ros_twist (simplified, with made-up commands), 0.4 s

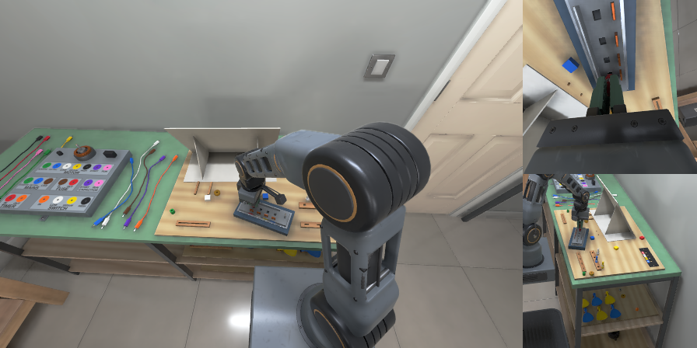R 373 210 87, 0 0 -100, -94 33 0, 6. Base. Head 2 50. Camera 17 170 661, 64 2 -77, 4 -100 0

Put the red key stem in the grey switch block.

twist: {linear: {x: 0.000, y: 0.001, z: -0.024}, angular: {x: 0.00, y: 0.00, z: 0.00}}
gripper: {position: 0.000}
cmd_vel: {linear: {x: 0.000, y: 0.000}, angular: {z: 0.000}}
head: {pan: 0.00, tilt: 0.00}
